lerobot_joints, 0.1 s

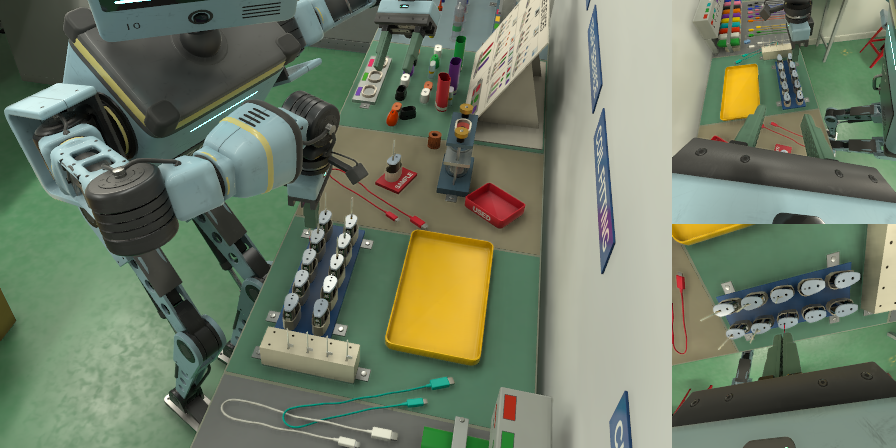R joints 140 21 -93 111 107 -87 64, 415 -39 942, -2 0 -100, 42 -91 -1, 1. L joints 153 91 -87 129 -43 69 137, 364 263 1093, 23 -76 -61, -97 -14 -20, 50. Torso joints 330. Base. Camera 991 -685 1720, -46 57 -67, 78 63 0
{"right_j1.pos": 139.8, "right_j2.pos": 21.4, "right_j3.pos": -93.5, "right_j4.pos": 111.3, "right_j5.pos": 107.2, "right_j6.pos": -87.0, "right_j7.pos": 64.2, "right_grip.pos": 1, "left_j1.pos": 153.0, "left_j2.pos": 91.0, "left_j3.pos": -87.5, "left_j4.pos": 128.8, "left_j5.pos": -43.0, "left_j6.pos": 69.2, "left_j7.pos": 136.5, "left_grip.pos": 46, "t1.pos": 330.3, "forward.pos": 0.0, "left.pos": 0.0, "turn_left.pos": 0.0}

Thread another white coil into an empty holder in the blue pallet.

{"right_j1.pos": 139.4, "right_j2.pos": 21.5, "right_j3.pos": -93.7, "right_j4.pos": 111.6, "right_j5.pos": 106.7, "right_j6.pos": -86.7, "right_j7.pos": 64.4, "right_grip.pos": 0, "left_j1.pos": 153.0, "left_j2.pos": 91.0, "left_j3.pos": -87.5, "left_j4.pos": 128.7, "left_j5.pos": -43.0, "left_j6.pos": 69.2, "left_j7.pos": 136.5, "left_grip.pos": 46, "t1.pos": 330.3, "forward.pos": 0.1, "left.pos": -0.2, "turn_left.pos": 0.0}
